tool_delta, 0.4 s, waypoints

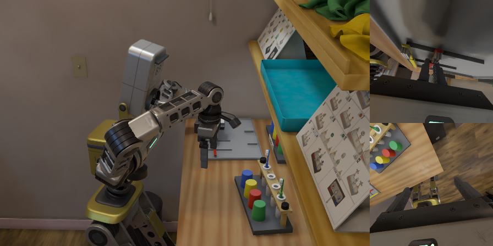R 71 701 1153, 0 100 0, -29 0 -96, 110. L 139 1067 1874, -1 67 -74, 100 1 0, 11. Base. Camera 1932, 0 46 89, 100 1 0

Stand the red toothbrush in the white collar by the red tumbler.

R500500500 L384534525521535526496 B500500500
